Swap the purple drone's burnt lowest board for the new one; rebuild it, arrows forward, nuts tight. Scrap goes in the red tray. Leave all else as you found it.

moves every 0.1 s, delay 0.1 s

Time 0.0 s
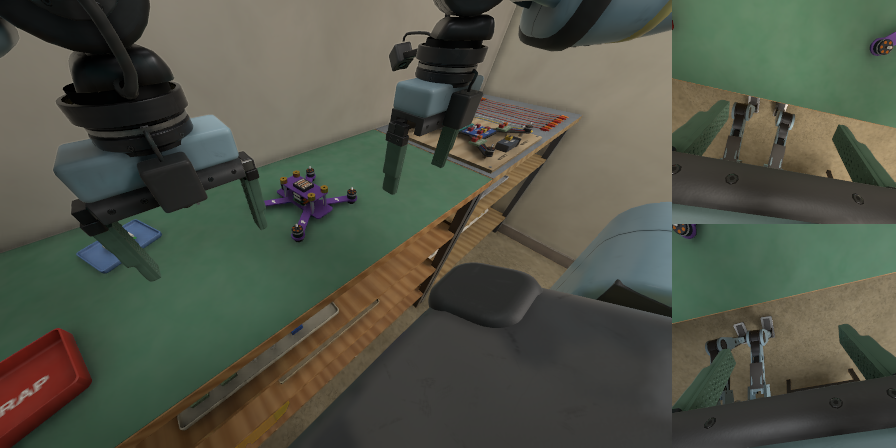C544 R531546327500600501578500563110e606497309 L463550293499600500577500564110e414508235 E462544

hold
B502498495
B508493484
B516487468
B523480453
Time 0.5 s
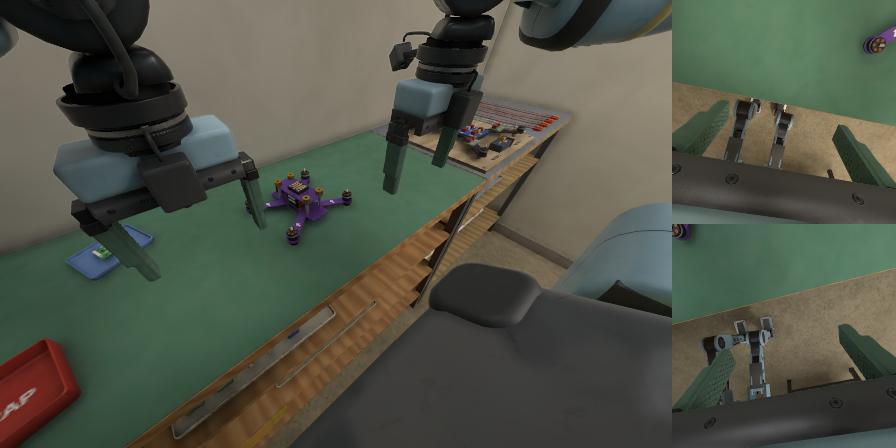C544 R531546327500600501578500563110e606497310 L463550293499600501577500564110e414508236 E462544

B529475442
B532471434
B533469430
B533470431
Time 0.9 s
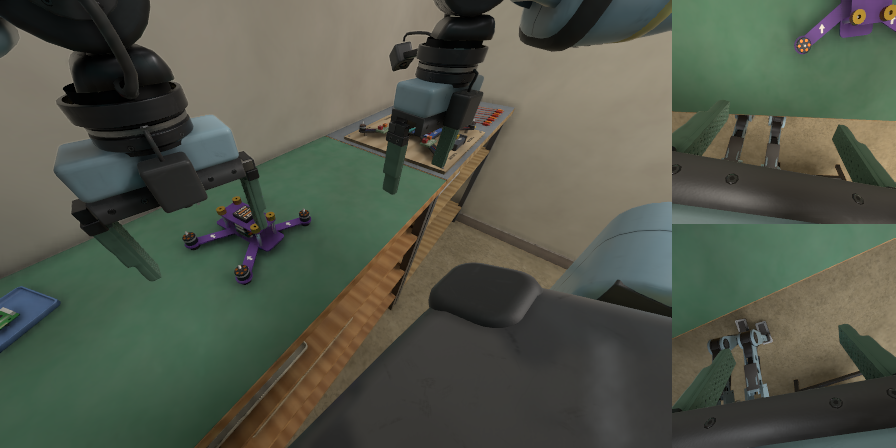C544 R531546327499600501578500563110e607497309 L463550293499600500577500564110e414508235 E462544

B531472436
B527476444
B521481455
B514488470
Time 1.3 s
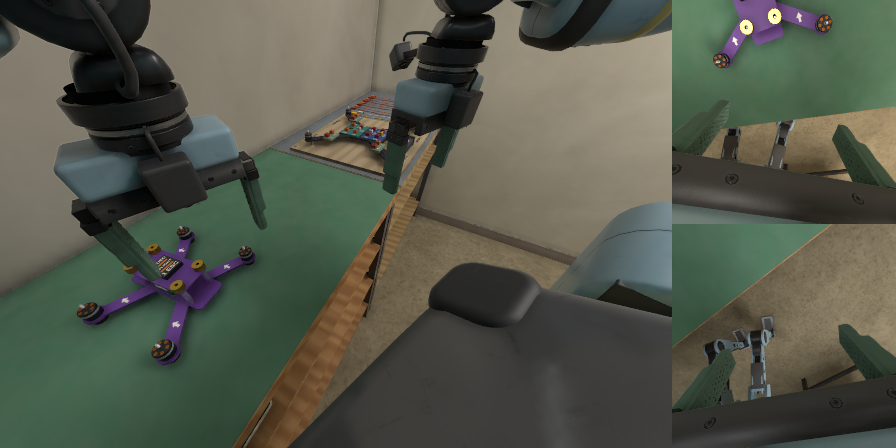C544 R531546327499600500578500563110e606497309 L463550293499600500577501564110e414507235 E461544

B506494486
hold
hold
hold
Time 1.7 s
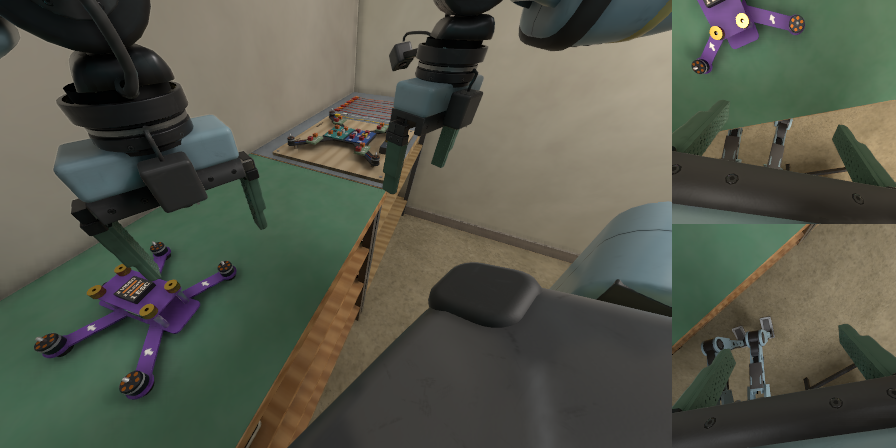C544 R531546327499600501578500563110e606497310 L463550293499600500577500564110e414508236 E462544

hold
hold
hold
hold
L491507501500507500460
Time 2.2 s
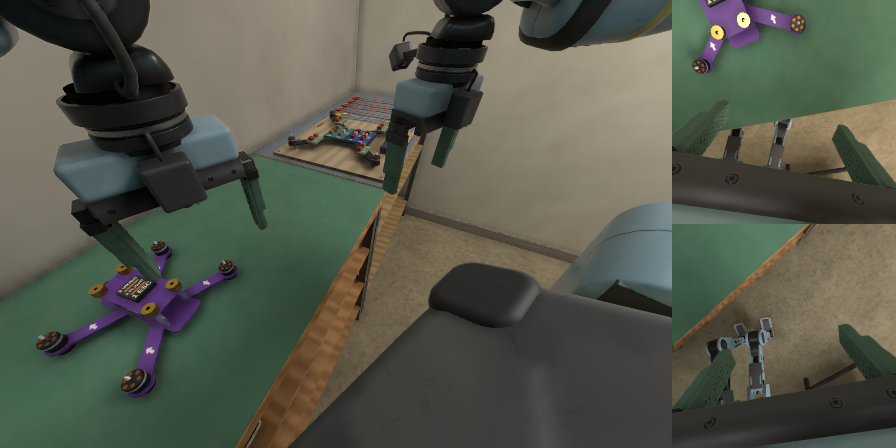C544 R531546327499600501578500563110e606497309 L463550293499600500577500564110e414508235 E462544

L482514503500514500460
L473520505500520500460
L467524506500524500460
L464527506500526500460
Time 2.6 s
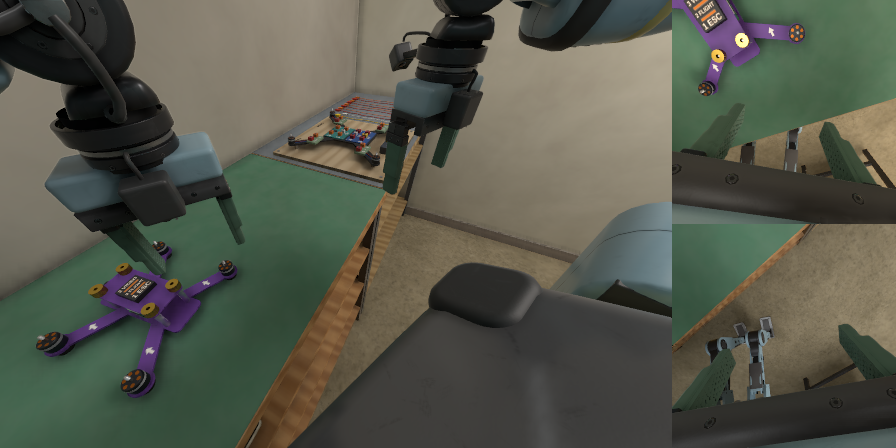C544 R531546327499600501578500563110e606497309 L455557294499600500590500544065e407515233 E462544

L464527506501527500472
L467525506501525500500
L470523505500523500500e488514492
L476518504500518500500
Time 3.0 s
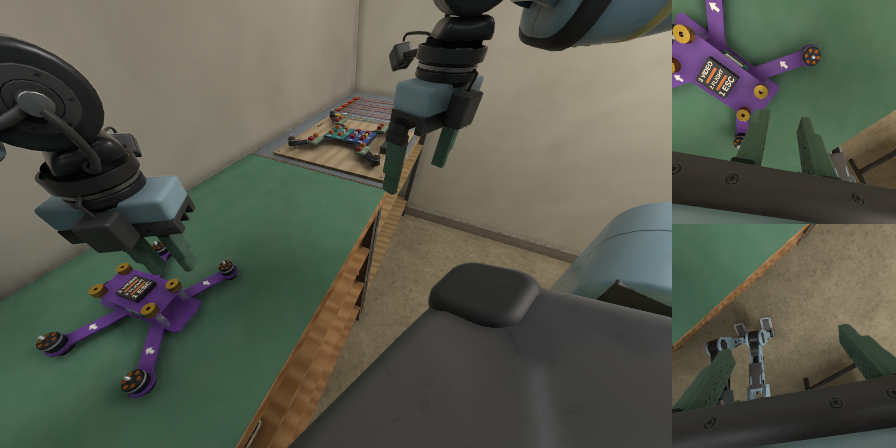C544 R531546327499600501578500563110e606497309 L440568296500600501600500508030e401524230 E462544

L484512503500513500500
L492506501
L498501500500502500500
L500500500
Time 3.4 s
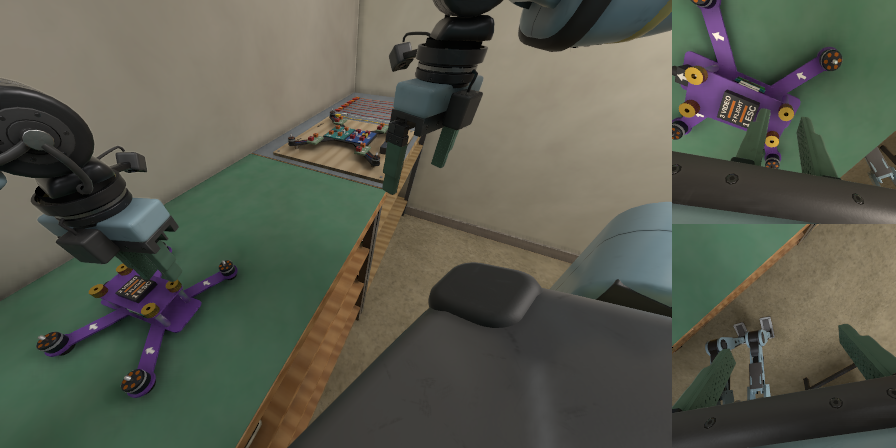C544 R531546327499600501578500563110e606497309 L434572297500600500600500492030e399526229 E462544

hold
E502500
E517500
E544500
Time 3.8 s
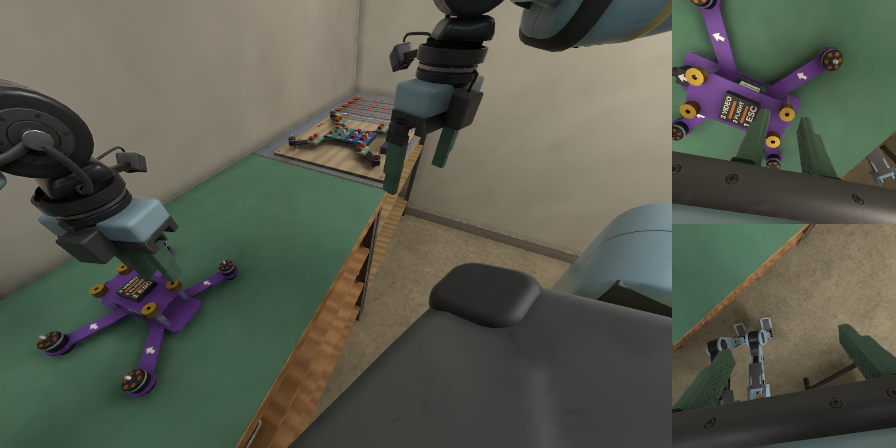C544 R532546327500600501579500562110e607497308 L435572298500600500599500490030e399526230 E462544

E578500
E610500
E631500
E639500
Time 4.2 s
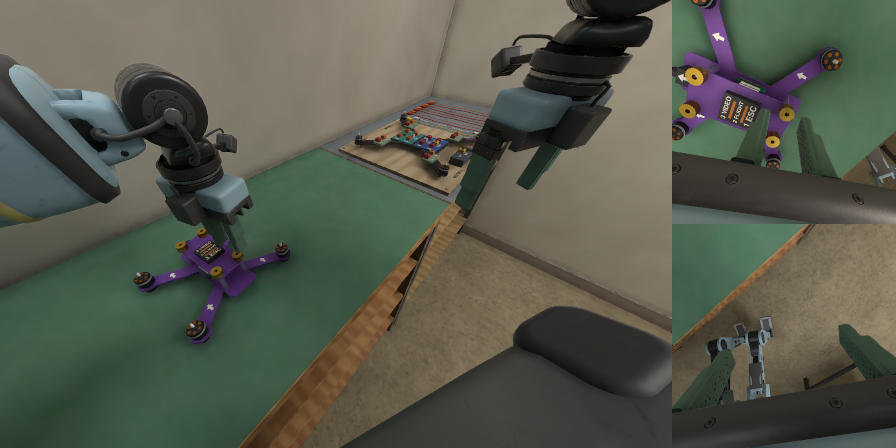C544 R568546307500600501597500526110e630497260 L467572319500600500588500452030e408526270 E486544

E633500
E613500
E581500
hold
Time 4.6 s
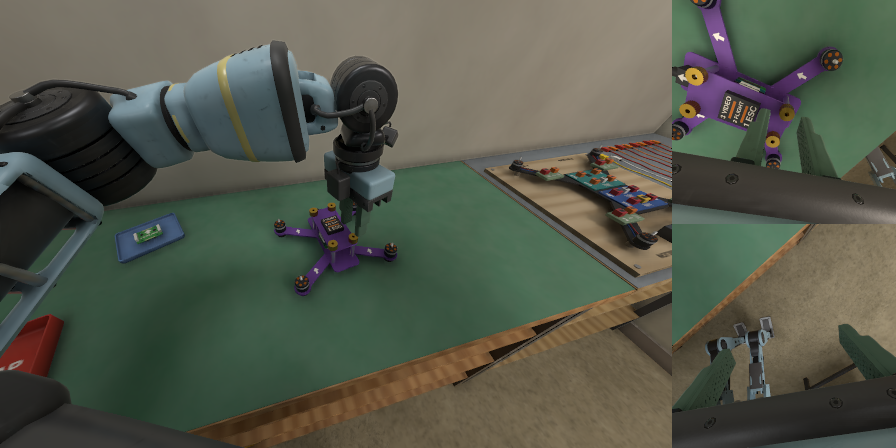C544 R598546264500600501597500475110e628497193 L516572324500600500552500415030e440526311 E515544

hold
hold
hold
hold
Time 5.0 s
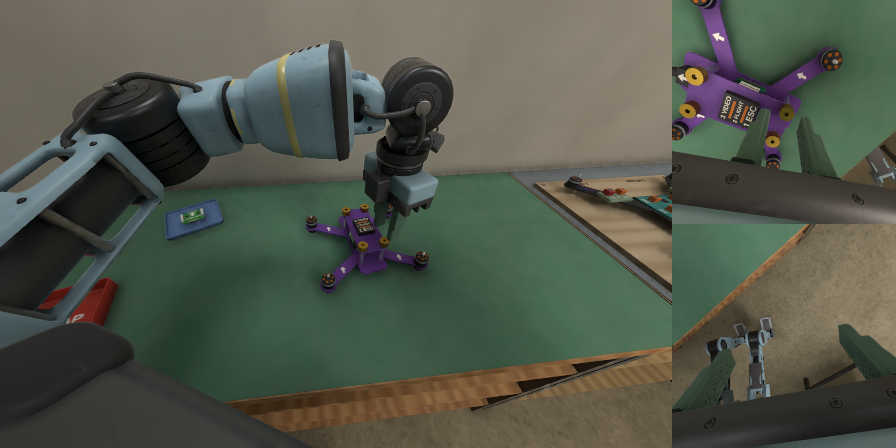C544 R600546257500600501595500468110e626497184 L522572323500600500546500411030e446526315 E519544

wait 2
L500508498
L500516496
L500517497
L500512499
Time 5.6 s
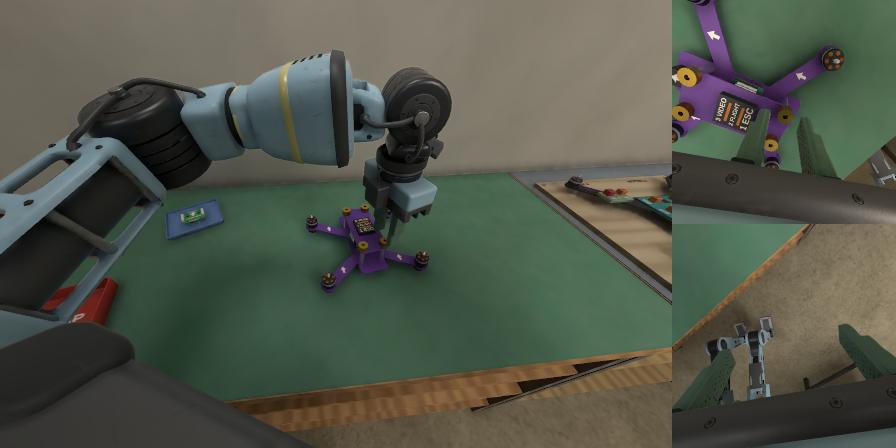C544 R600546257500600501595500468110e626497184 L522577322500600500546500411030e446529316 E519544

L500506500
L500502500
hold
hold
L500500500500500501479
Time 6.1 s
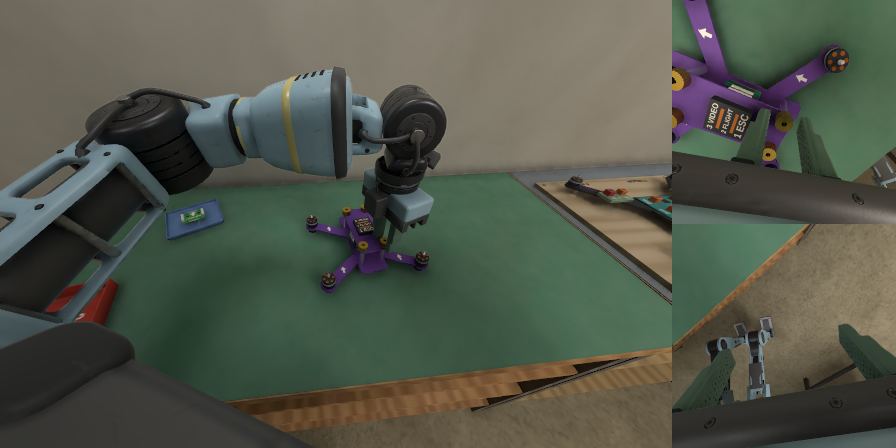C544 R600546257500600501595500468110e626497184 L522579322500600500546500411030e446530316 E519544

hold
L500500500500500500500
hold
hold
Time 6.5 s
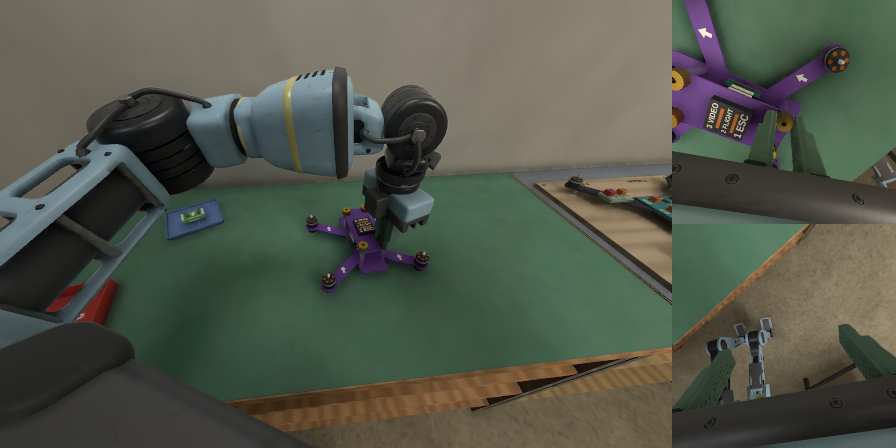C544 R600546257500600501595500468110e626497184 L522579322500600500547500411017e446530316 E519544

hold
L500501500
L500503500500499500500
L500503500500492500500
L500503500500486500500
L500503500500489500500
hold
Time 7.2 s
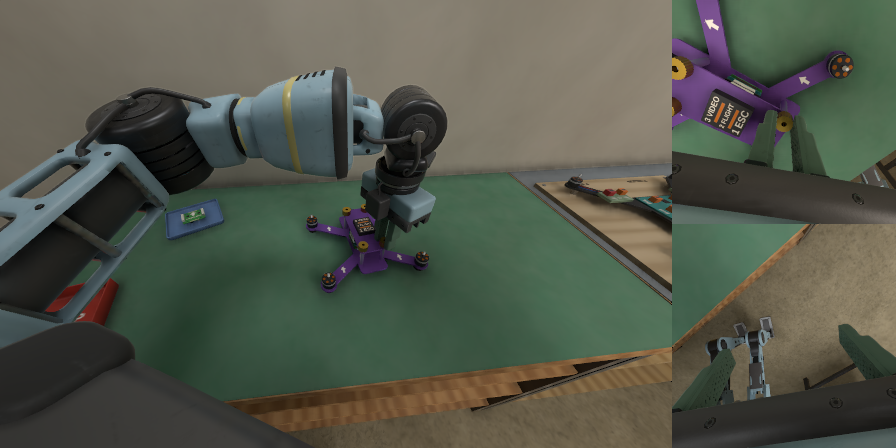C544 R600546257500600501595500468110e626497184 L523579322500600500558500418016e446529316 E519544

hold
L500503500499475500500
L500503500499450501500
L500503500499440501500e501494499
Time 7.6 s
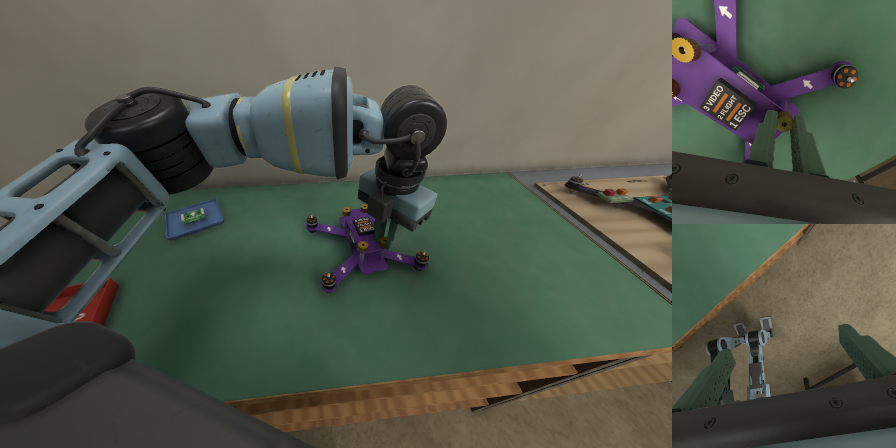C544 R600546257500600501595500468110e626497184 L523579322500600500583500444016e446529316 E519544

L500503500500440501500
L500503500500440501500
L500502500500440501500e500492498
L500502500500439501500
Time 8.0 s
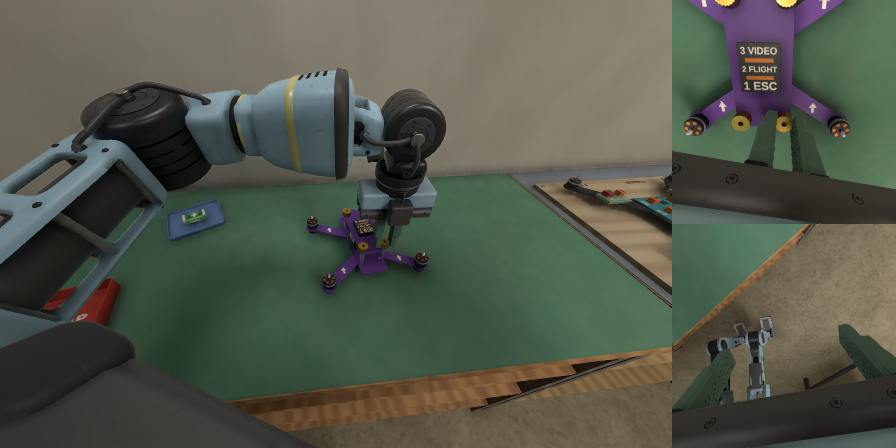C544 R600546257500600501595500468110e626497184 L523579322500600500596500529016e446526315 E519544

L500502500500439501500
L500502500499440501500
L500502500499440501500
L500502500500439501500e501492498
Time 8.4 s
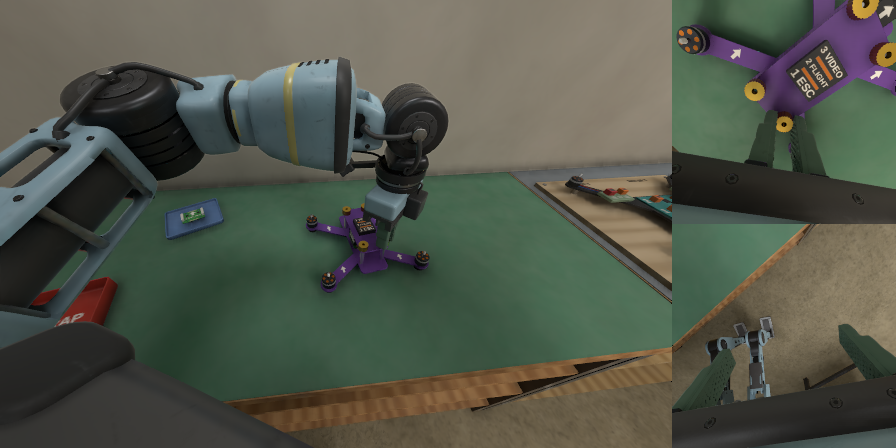C544 R600545257500600501595500468110e626497184 L523579322500600500537500593016e446523315 E519544

L500502500500439501500
L500502500500440501500e501490497
L500502500499440501500
L500501500499440501500
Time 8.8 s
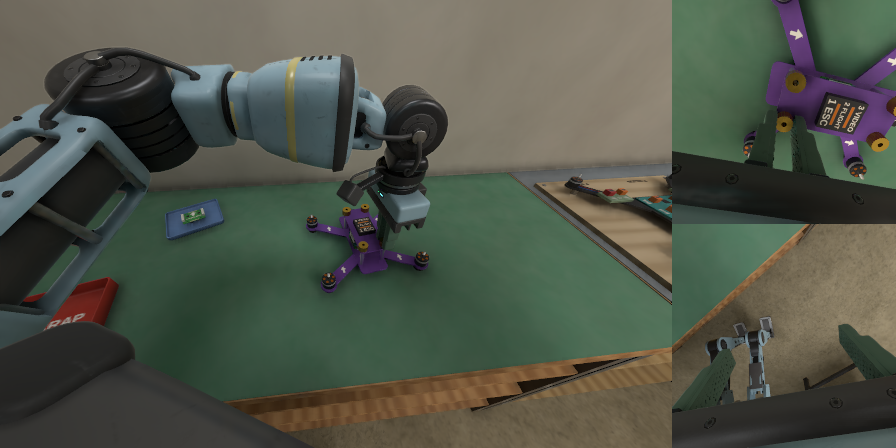C544 R600546257500600501595500468110e626497184 L523579322500600500450500587016e446519314 E519544

L500501500499440501500e502489496
L500501500500440501500
L500501500500440501500
L500501500500440501500
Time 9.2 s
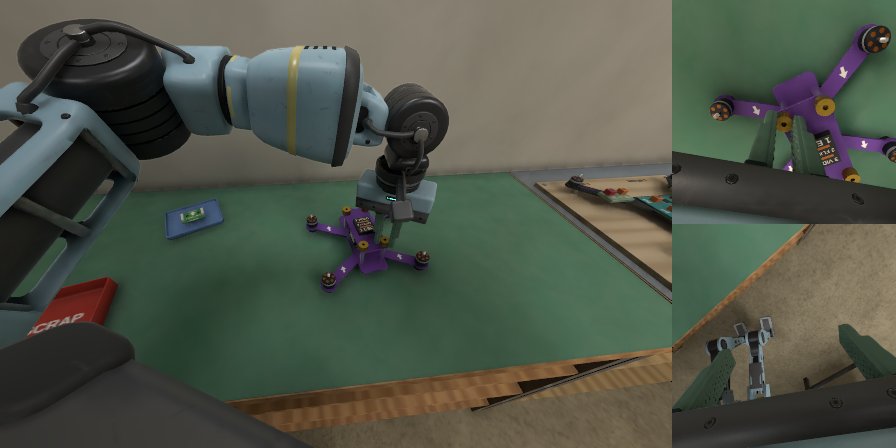C544 R600546257500600501595500468110e626497184 L523579322500600500401500516016e447514312 E519544

L500501499500440501500e503488495
L500501499500440501500
L500501499499440501500
L500501499499440501500e506486493
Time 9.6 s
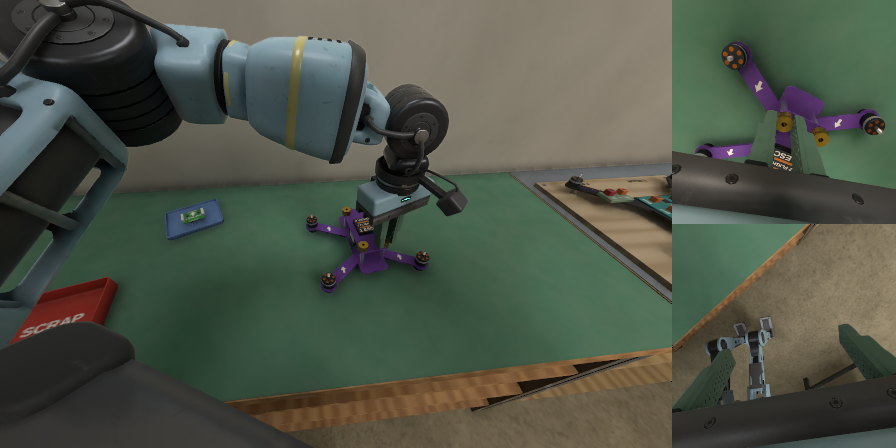C544 R600546257500600501595500468110e626497184 L523579322501600501426501433016e448509310 E519544

L500501499499445501500
L500501499499465501500
L500501500499487501500
hold
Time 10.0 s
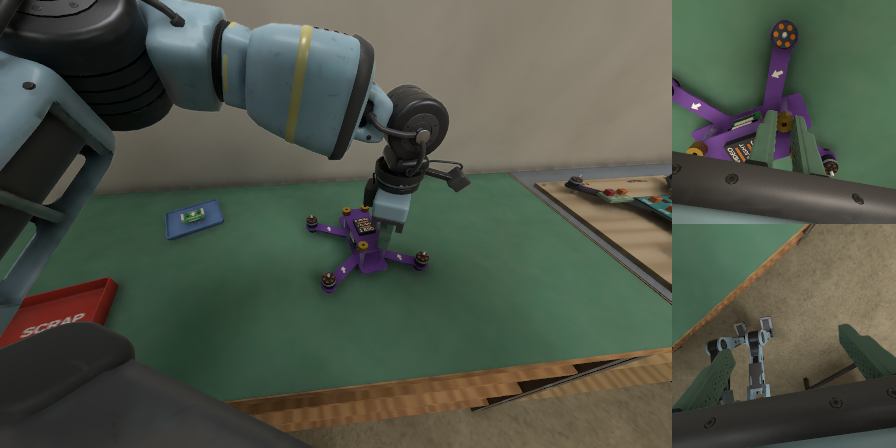C544 R600546257500600501595500468110e626497184 L522579322500600500471500404016e449506308 E519544

hold
L500501499500501500510
L500501499500501500509
hold
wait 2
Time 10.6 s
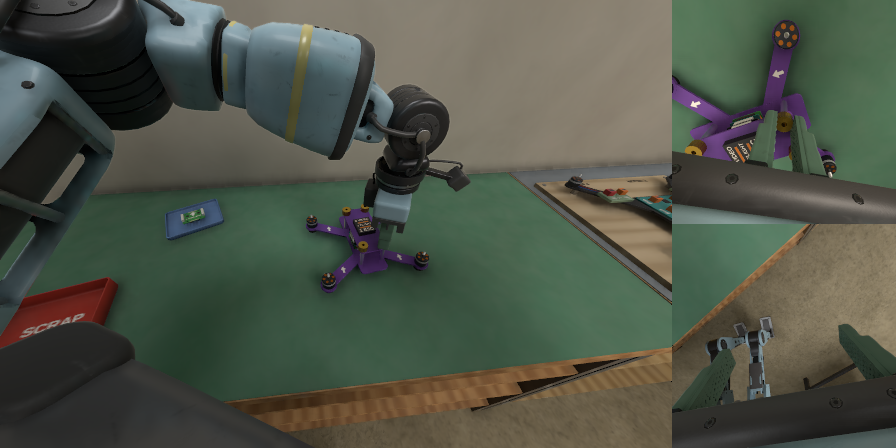C544 R600546257500600501595500468110e626497184 L522579322500600500471500404023e449505308 E519544

L500500500
L500499501500504500500
L500499501500524500500
L500500500500546500500
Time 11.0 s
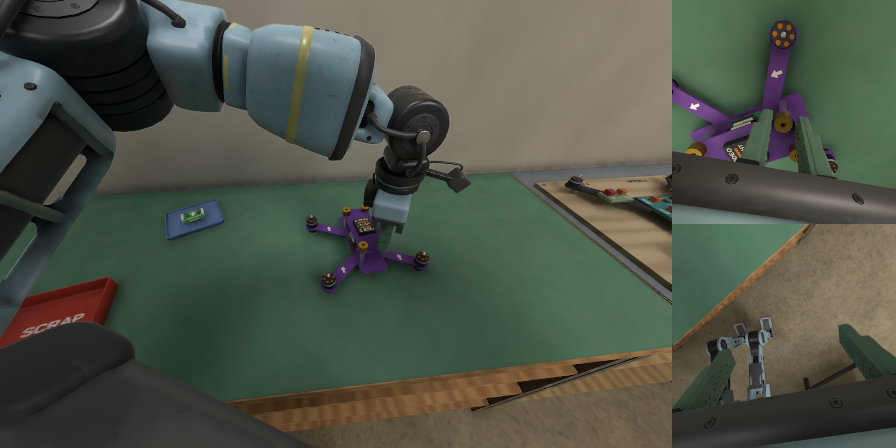C544 R600546257500600501595500468110e626497184 L522579322500600500457500410025e449507308 E519544

L500500500500556500500
L500500500500557500500
L500500501500557499500e497511505
L500500501500558499500
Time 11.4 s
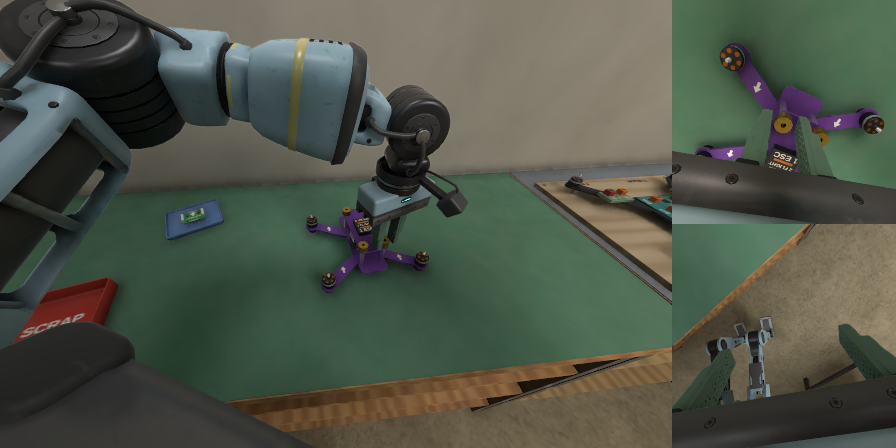C544 R600546257500600501595500468110e626497184 L522579322500600500404500472025e447512311 E519544

L500500500500558500500
L500500500500558500500
L500500500500558499500e498508503
L500500500500558499500
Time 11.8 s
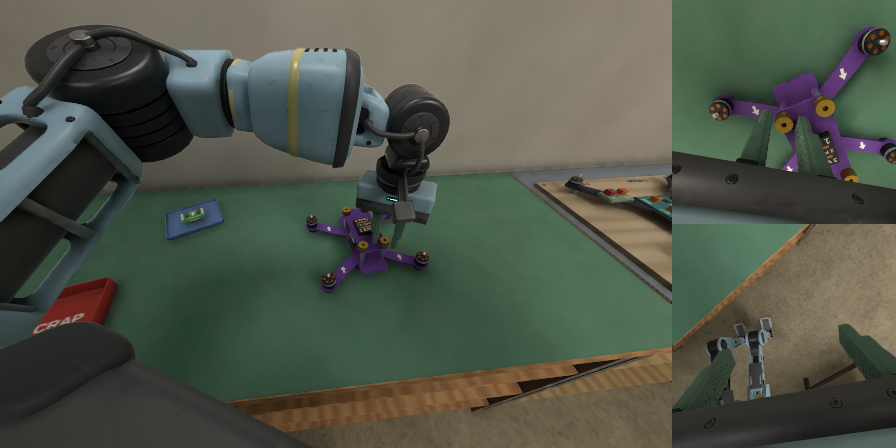C544 R600546257500600501595500468110e626497184 L522579322500600500416500555025e447517313 E519544

L500499500500558499500
L500500500500558499500
L500500500500558500500e499507502
L500500500501558500500
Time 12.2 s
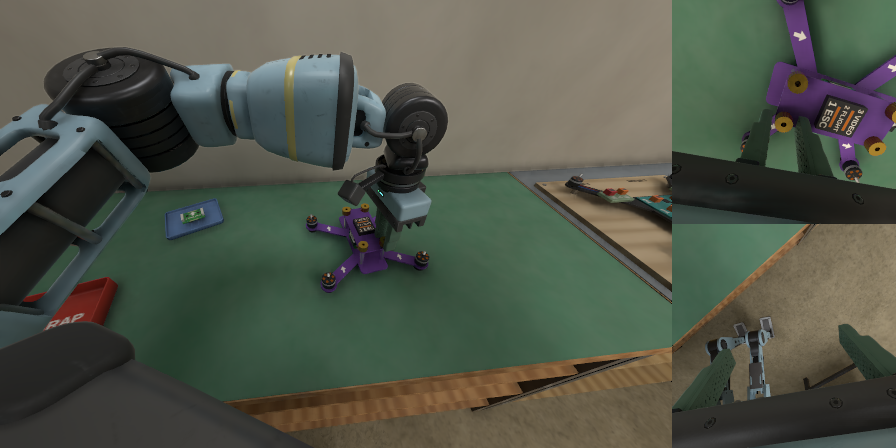C544 R600546257500600501595500468110e626497184 L522579322500600500487500599025e446521314 E519544

L501500500500558499500
L500501500500558499500
L500500500500558500500e499505501
L500500500500558500500
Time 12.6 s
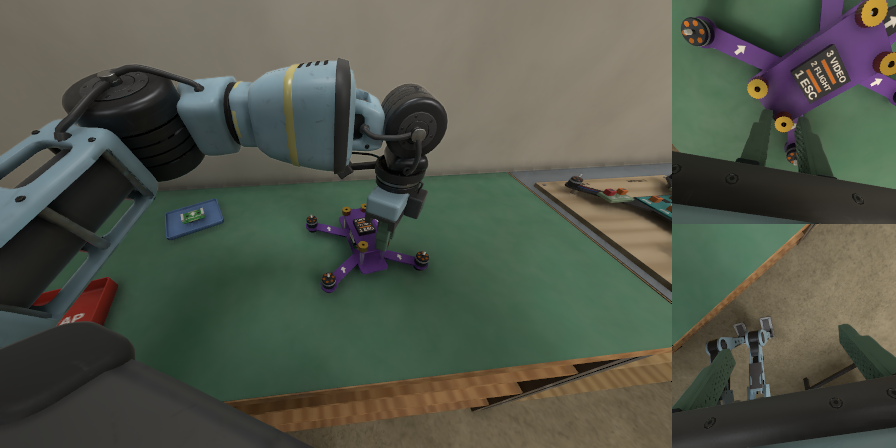C544 R600546257500600501595500468110e626497184 L523579322500600500567500574025e446524315 E519544

L500500500500558500500
L500500500500558499500
L500500500500557499500e500504501
L500500500500557499500
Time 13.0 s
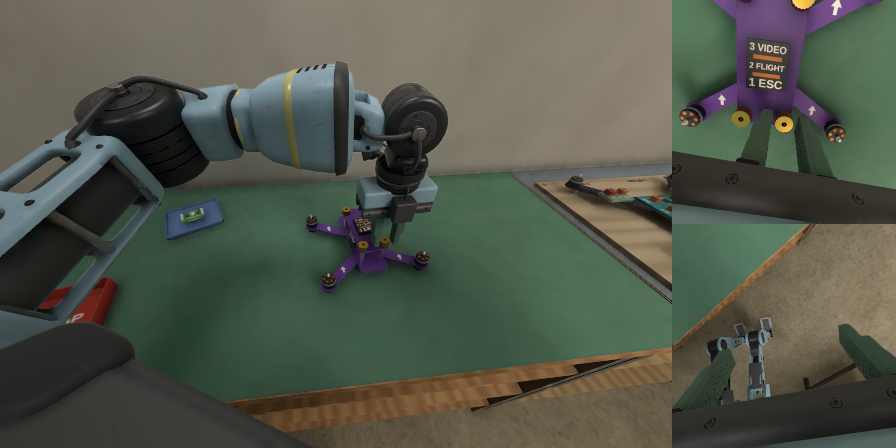C544 R600546257500600501595500468110e626497184 L523579322500600500600500497025e446527315 E519544

L500500500500558500500
L500501500500558500500
L500500500501558499500
L500500500501554499500e500503501
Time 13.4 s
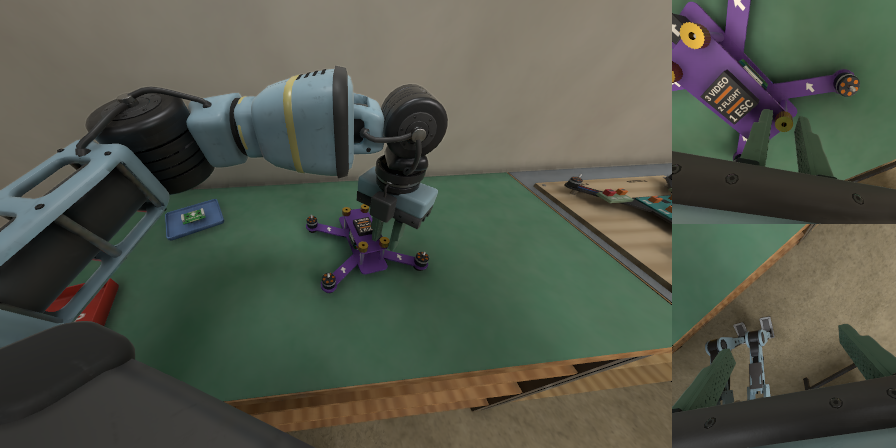C544 R600546257500600501595500468110e626497184 L523579322500600500563500423025e446530316 E519544

L500499500500534500500
L500500500500513500500
L500500500500502500500
hold
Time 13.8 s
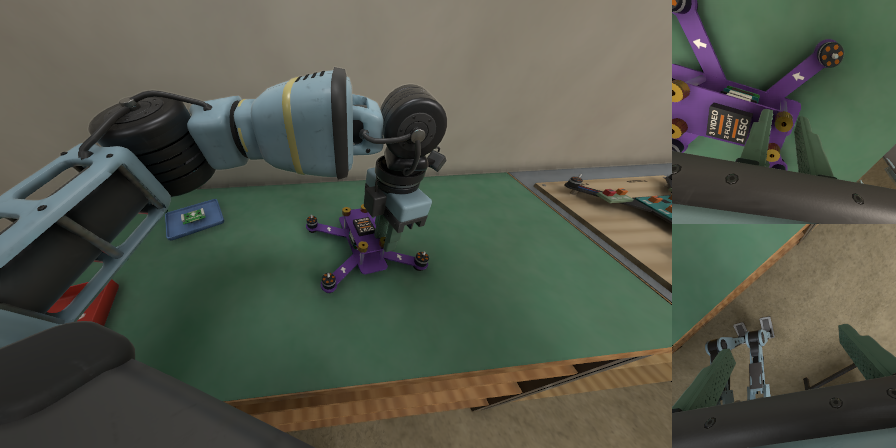C544 R600546257500600501595500468110e626497184 L523579322500600500536500407025e446530316 E519544

L500500500500499500489
hold
hold
hold
L500500500500496500496
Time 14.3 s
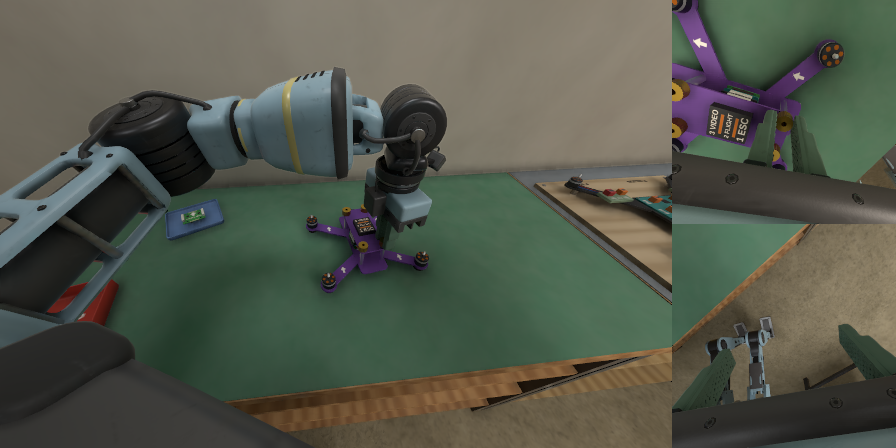C544 R600546257500600501595500468110e626497184 L523579322500600500537500407017e446530316 E519544

L500500500500476501500
L500500500500455501500
L500500500500445500500e499494499
L500500500500443500500
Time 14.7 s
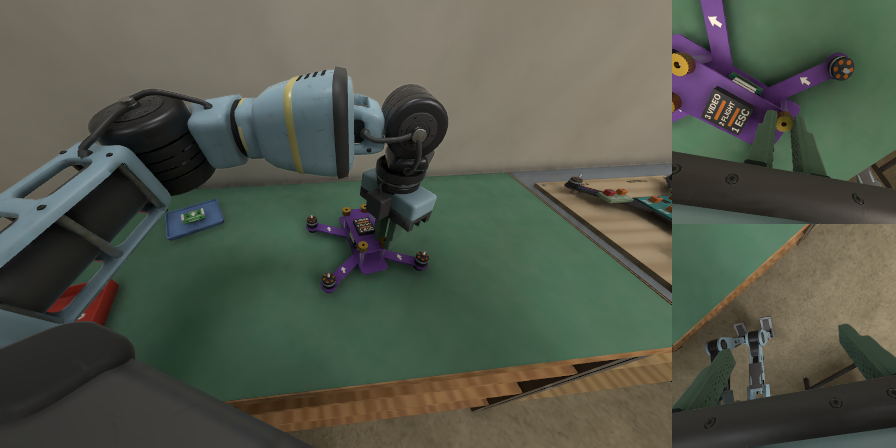C544 R600546257500600501595500468110e626497184 L523579322500600500574500433017e446529316 E519544

L500500500500442500500
L500500500500442501500e501494499
L500500500499442501500
L500501500500442500500e499491498
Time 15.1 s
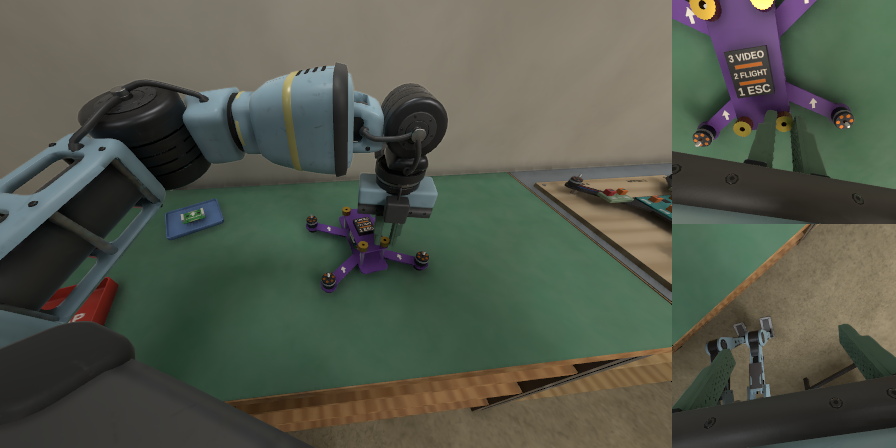C544 R600547257500600501595500468110e626497184 L523580322500600500599500512017e446527316 E519544

L500500500500442500500
L500500500500442501500
L500500500500443501500
L500500500500443501500
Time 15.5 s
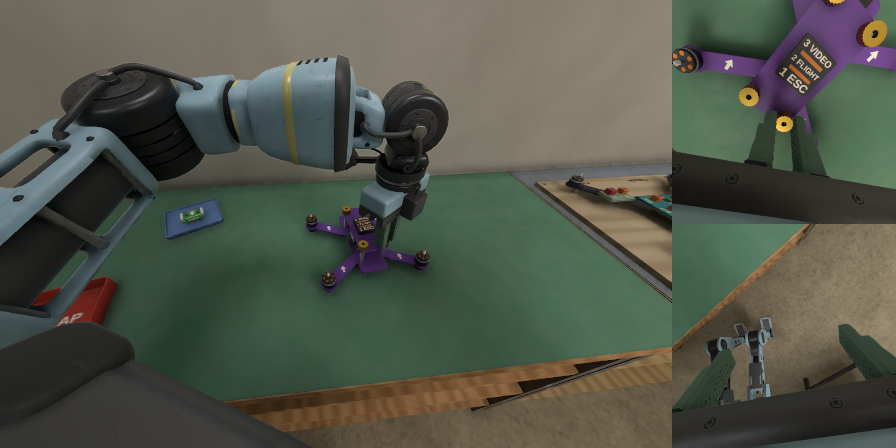C544 R600545257500600501595500468110e625497184 L523578322500600500555500583016e446523314 E519544

L500500500500442501500e501492498
L500501500500442500500
L500501500500442500500e500489497
L500501500500442501500
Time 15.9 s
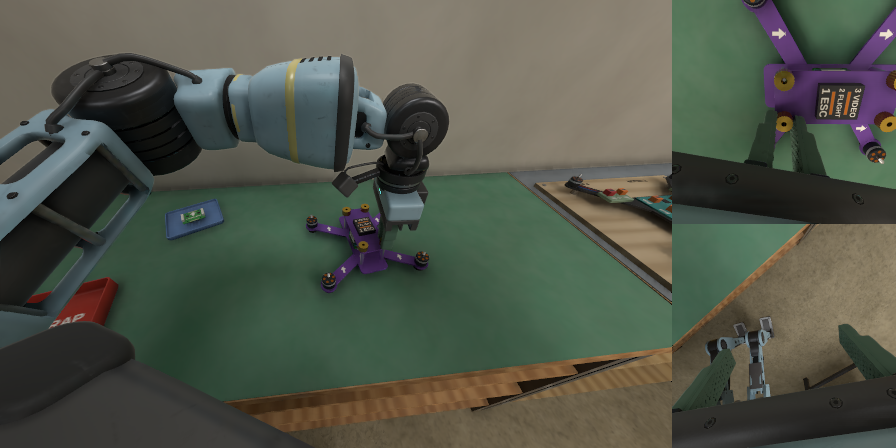C544 R600546257500600501595500468110e626497184 L523579322500600500473500596016e446520314 E519544

L500501500499442501500
L500501500499442500500
L500501500500442500500e501489496
L500501499500443501500
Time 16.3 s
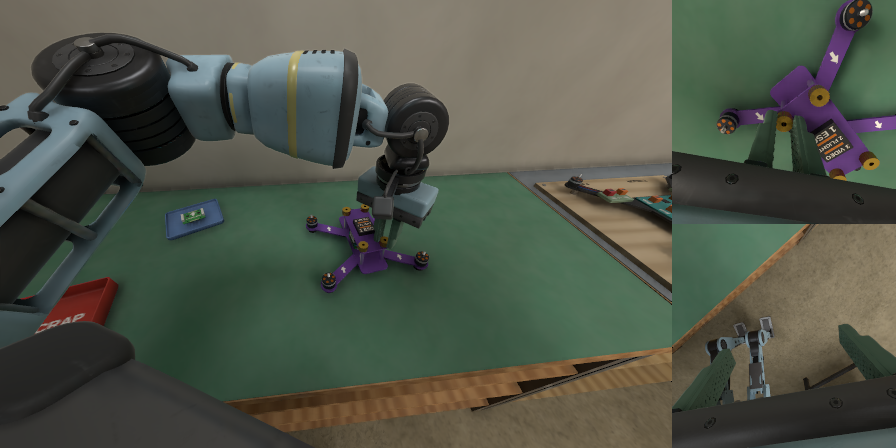C544 R600546257500600501595500468110e626497184 L523579322500600500409500541016e447515312 E519544

L500501499500443501500
L500501499500442501500
L500501499499442501500
L500501499499442501500e504487494
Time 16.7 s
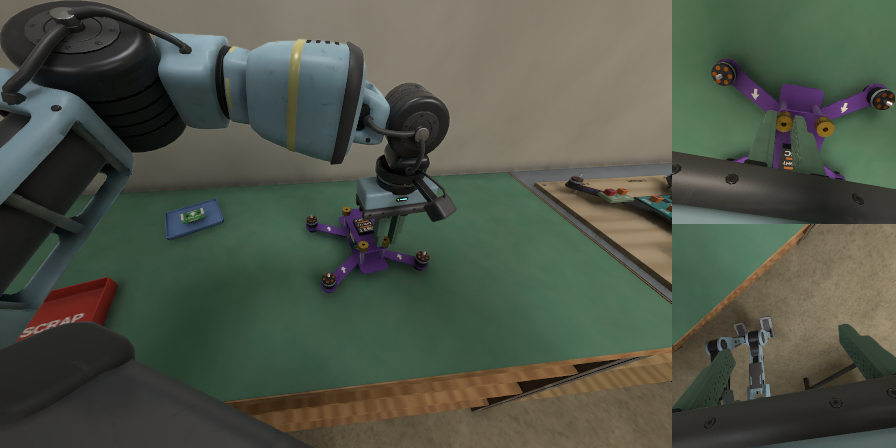C544 R600546257500600501595500468110e626497184 L523578322500600501409500458016e448511310 E519544

L500501499500442501500
L500501499500446501500
L500501499500466501500
L500501499499488500500
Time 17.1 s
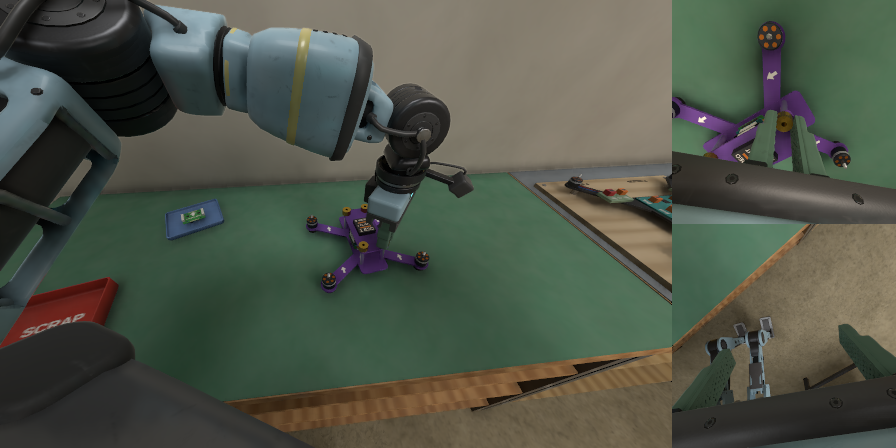C544 R600546257500600501595500468110e626497184 L523579322500600501467501406016e449506308 E519544

L500501499499498500500
hold
L500500500500500500500
hold
hold
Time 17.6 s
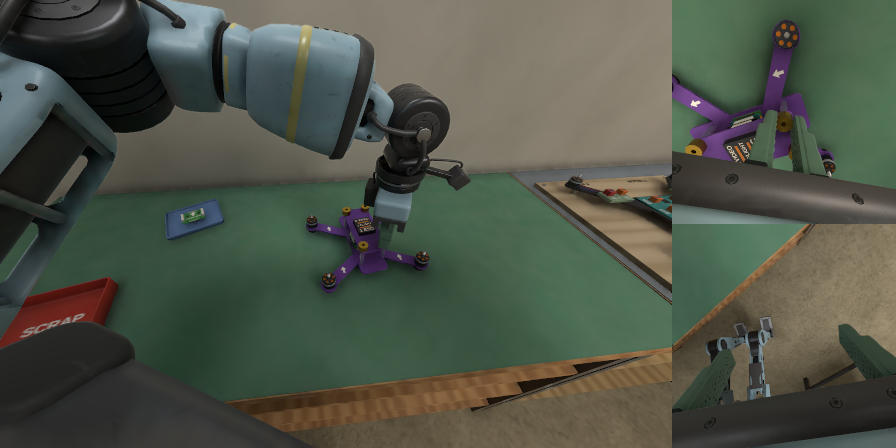C544 R600546257500600501595500468110e626497184 L523579322500600500472500404016e449506308 E519544

hold
L500500500500501500510
L500500500500500500509
L500500500500500500500
hold
L500500500500502500500
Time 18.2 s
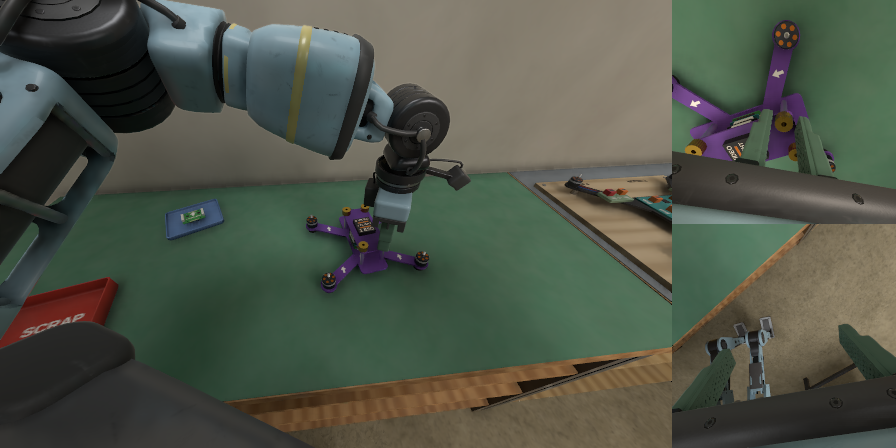C544 R600546257500600501595500468110e626497184 L523579322500600500472500404025e449506308 E519544

L500500500500519500500
L500501500500541500500
L500501500500553500500
L499500500500557500500
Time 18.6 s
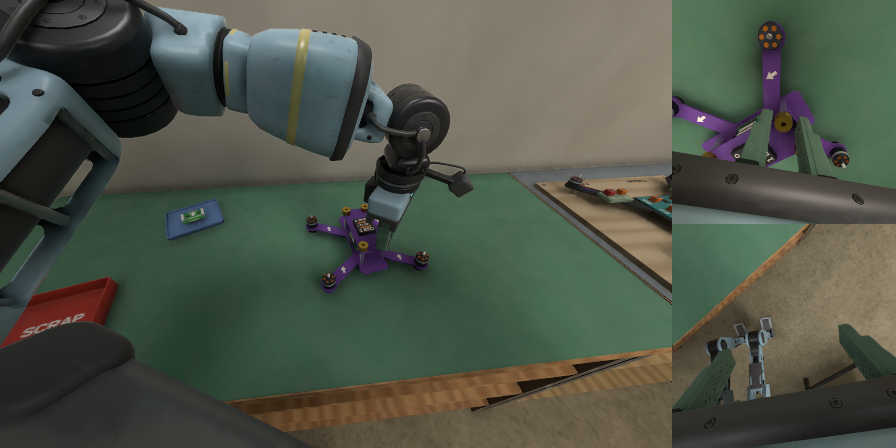C544 R600546257500600501595500468110e626497184 L523579322500600500437500423025e448510310 E519544

L500500500500558499500
L500500500500558499500e498509504
L500500500500558500500
L500500500500558500500
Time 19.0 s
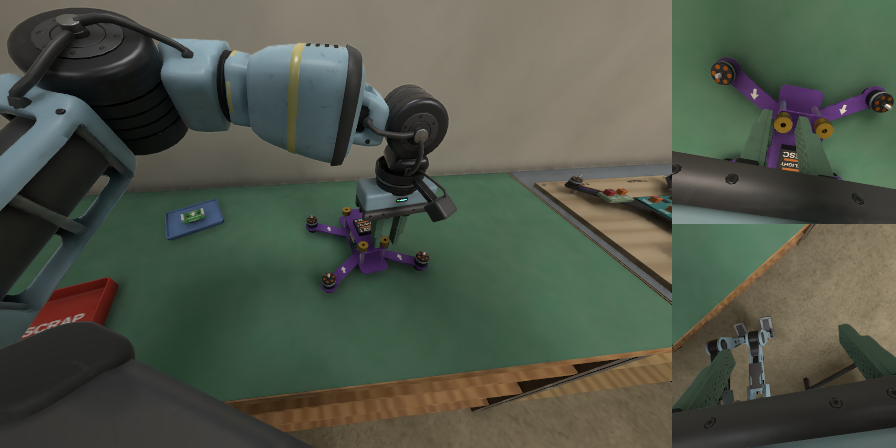C544 R600546257500600501595500468110e626497184 L522579322500600500400500498025e447515312 E519544

L500501500500557499500
L500500500500558499500
L500500500500558499500e499506502
L500500500500558499500
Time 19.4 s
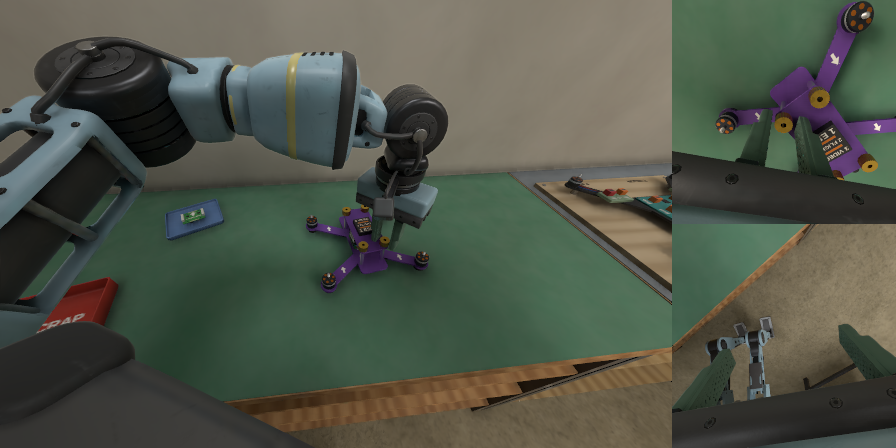C544 R600546257500600501595500468110e626497184 L523579322500600500433500574025e446519313 E519544

L500499500501558499500
L500500500501558500500
L500501500500558500500
L500500500500558500500e500505501
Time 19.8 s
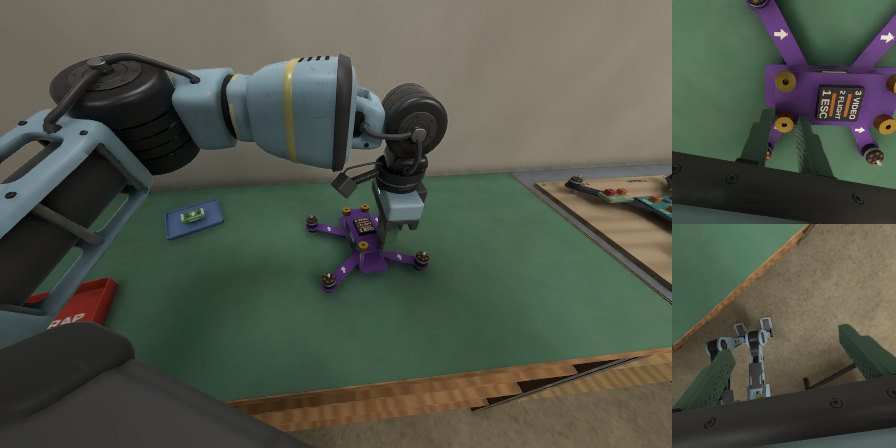C544 R600546257500600501595500468110e626497184 L522579322500600500514500599025e446523315 E519544

L500500500500557500500
L500499500500557499500
L500500500500558499500
L500500500500558500500
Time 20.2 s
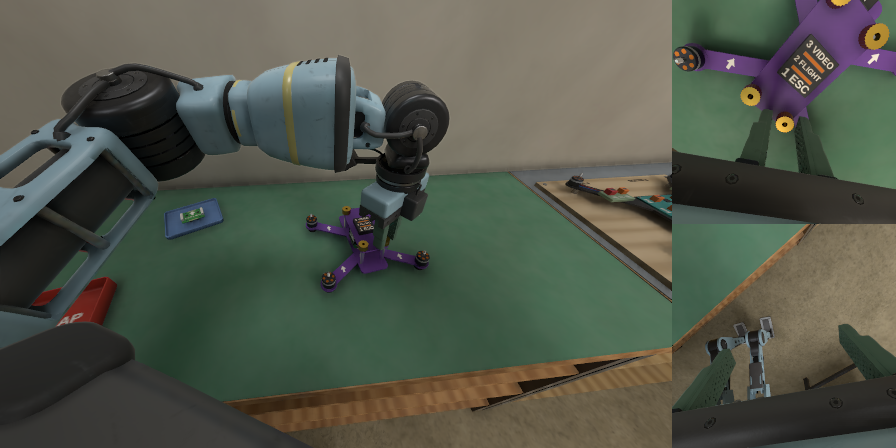C544 R600545257500600501595500468110e625497184 L522578322501600500584500555025e445525315 E519544

L500500500500558500500e500505501
L501500500500558499500
L500501500500558500500
L499501500500558500500e502505501
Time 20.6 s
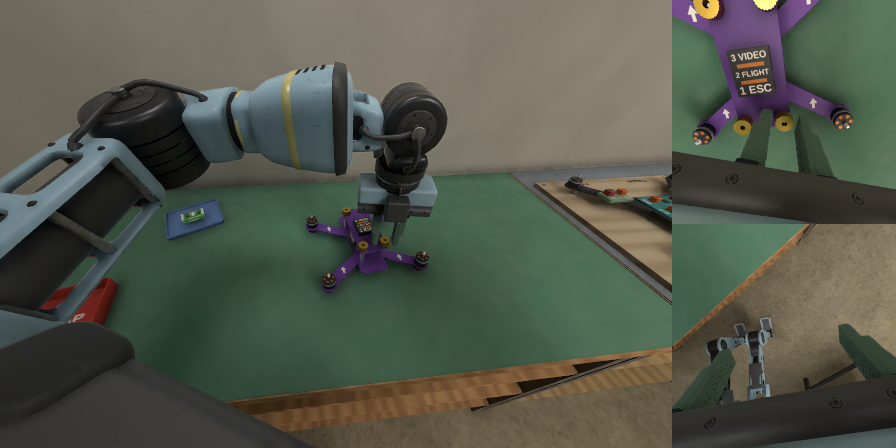C544 R600546257500600501595500468110e626497184 L523579322500600500596500471025e446529316 E519544

L500499500500558499500
L500500500500557499500
L500501500501540500500
L500500500501517500500
